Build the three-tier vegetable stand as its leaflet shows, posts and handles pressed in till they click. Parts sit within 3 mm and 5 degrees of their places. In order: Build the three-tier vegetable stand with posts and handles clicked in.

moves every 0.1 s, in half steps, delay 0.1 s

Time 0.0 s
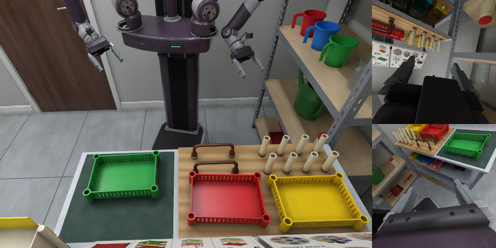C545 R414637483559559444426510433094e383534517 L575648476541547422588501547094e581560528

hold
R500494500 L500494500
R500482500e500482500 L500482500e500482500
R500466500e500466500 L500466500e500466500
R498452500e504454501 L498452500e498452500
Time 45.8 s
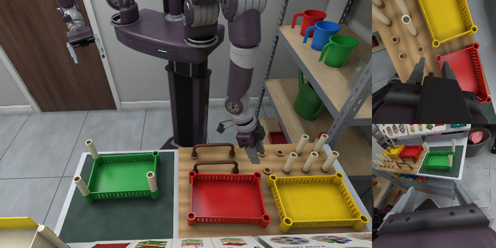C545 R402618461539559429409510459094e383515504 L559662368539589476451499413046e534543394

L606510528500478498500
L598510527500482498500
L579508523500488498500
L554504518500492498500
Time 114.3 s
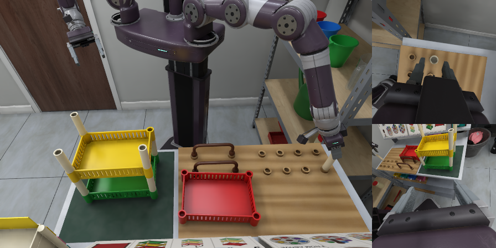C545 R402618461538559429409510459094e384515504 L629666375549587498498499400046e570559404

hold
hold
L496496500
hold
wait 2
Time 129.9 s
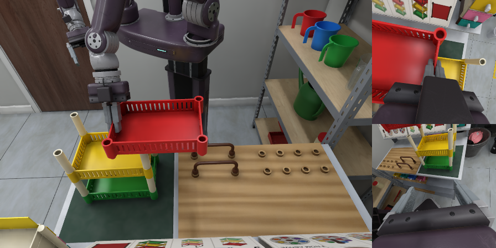C545 R401618461539559429409510459094e384515504 L444613357503586450400502498008e474510419

L404488527500498500500
L422490523
L448492516
L477494507
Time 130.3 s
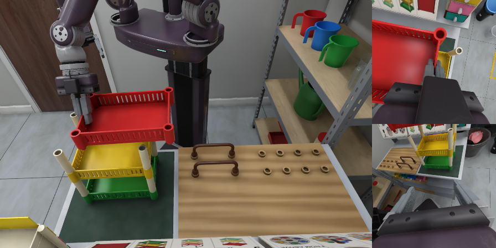C545 R401618461538559429409510459094e384515504 L426611363505586450400503496008e464515424

L494496503
hold
L504498502500500498500
hold
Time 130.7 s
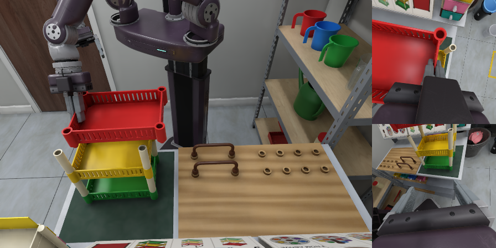C545 R402618461539559429409510459094e384515504 L420610364504586450400502496008e462516424

hold
L488498499
L470500497
L455502497498500502500
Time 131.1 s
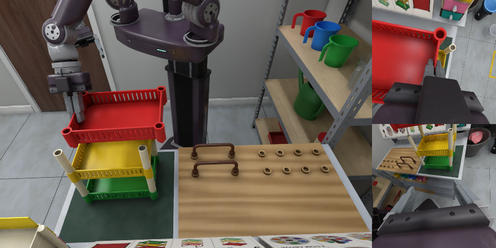C545 R401618461539559429409510459094e384515504 L419611364504586450400503496008e461517424

L447504498
L454506499
L464510500
L482514500498500502500
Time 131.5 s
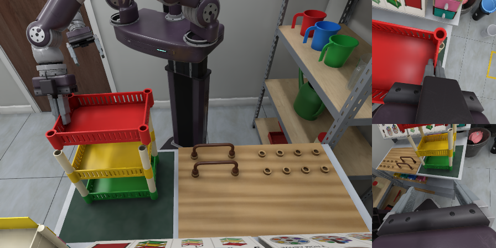C545 R401618461539559429409510459094e384515504 L408612364504586450400502496008e456524424

L496518500
L502518502500500500500
L504516502
L504514502
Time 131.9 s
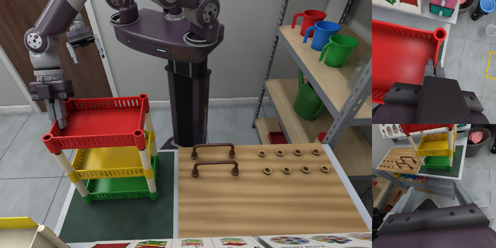C545 R401618461539559429409510459094e384515504 L405616364503586449400501496008e453527423

L504512500
L504508500
hold
hold
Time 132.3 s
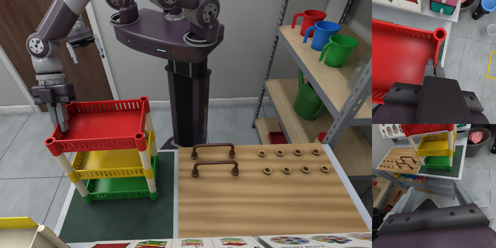C545 R401618461539558429409510459094e384515504 L405619364503586450400501496008e453529423

L504500502498500500528
hold
hold
hold
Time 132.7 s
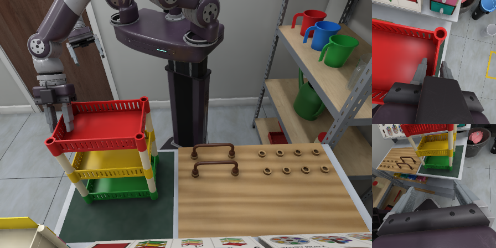C545 R401618461539559429409510459094e384515504 L406619364503586449400501496036e453529423

L502496500
hold
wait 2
L503480512500500500506
L505460524
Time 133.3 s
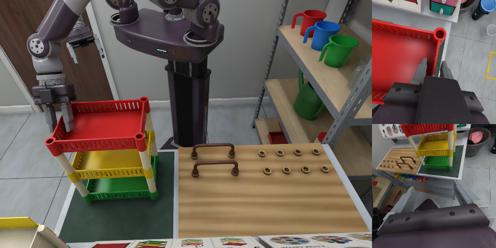C545 R401618461539559429409510459094e384515504 L406619364503586449400501496036e452529423

L514446533500502498500
L528442535502506496500
L560456527501512492500
L590474516501520488500
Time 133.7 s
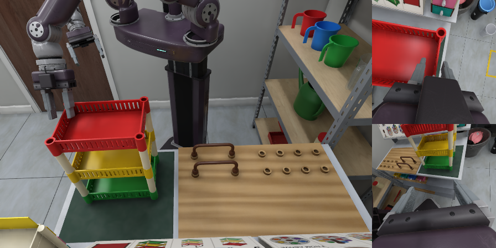C545 R401618461539558429409510459094e384515504 L408609370503586449400502498042e457520428

L610488507502526484500
L614494507504530481500
L610498507502532480500
L602498508501532478500
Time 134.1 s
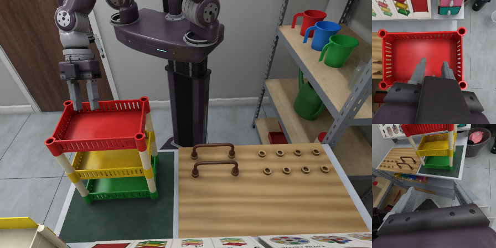C545 R402618461539558429409510459094e384515504 L428605372502586449402512516042e469508430

L596498509501532478500
L589496508502532480500
L587496506502532480500
L587498506501532478500
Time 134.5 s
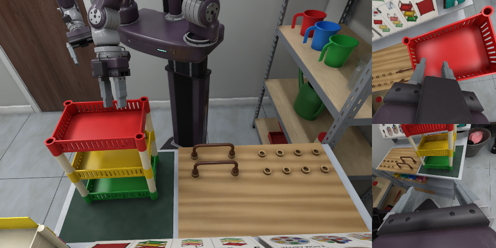C545 R401618461539558429409510459094e384515504 L448605373502585448412526540042e480501431

L585502504501534478500
L583506505502534480500
L581520507502532480500
L581538507502532480500
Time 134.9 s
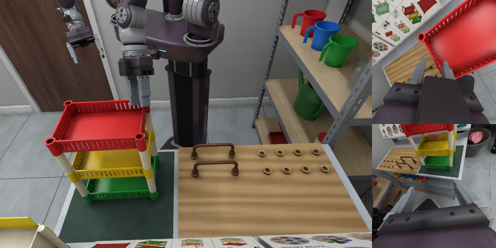C545 R401618461539558429409510459094e384515504 L466605373501585448430538560042e489497432

L577562505502530482500
L573580506500528482500
L571590508500526484500
L567590506500526486500
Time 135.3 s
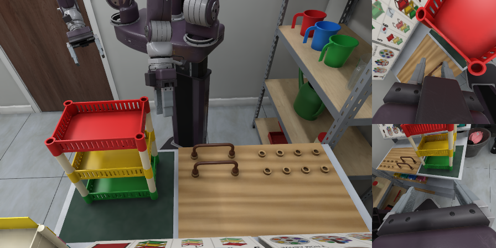C545 R402618461539558429409510459094e384515504 L482618374502586448451546574042e493503424

L567590506500524486500
L569590506500524486500
L569590506501522488500
L569588506501520488500
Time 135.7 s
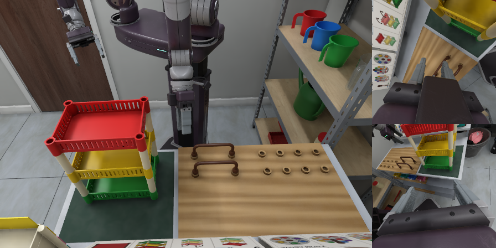C545 R401618461539559429409510459094e384515504 L497638375502586449472549582042e497519408

L569588506499518488500
L569588506499518488500
L569588506499516490500
L567582506499512492500
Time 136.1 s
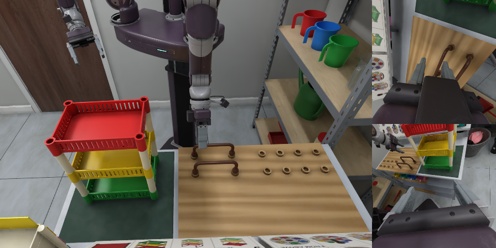C545 R402618461539559429409510459094e384515504 L511657376501586449488551585042e511539395

L553566506499508492500
Re498500500 L539546504499506494500e539544522
L521522504
L506504503
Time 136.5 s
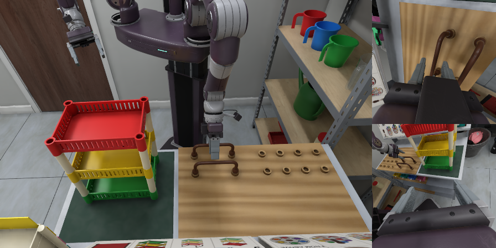C545 R402618461538559429409510459094e383515504 L523672376501586449497551586042e524554394

hold
hold
hold
hold
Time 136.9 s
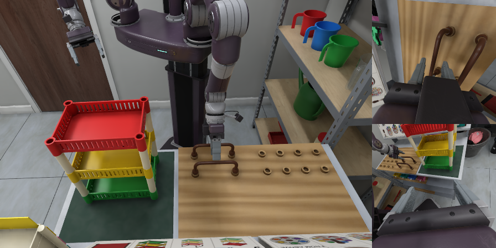C545 R402618461539559429409510459094e383515504 L523673377501586449498551586042e525555395

L503512494
L502524486
L504534479
L503538477
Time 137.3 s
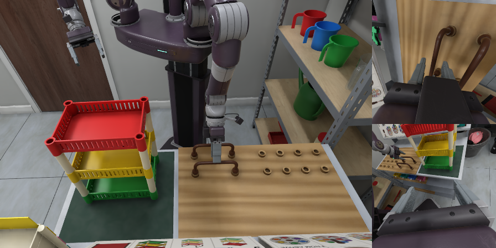C545 R402618461539559429409510459094e383515504 L524675375501586449498551586042e525557394

L502534480500502498500
L500526484
L501514492500500500500
hold
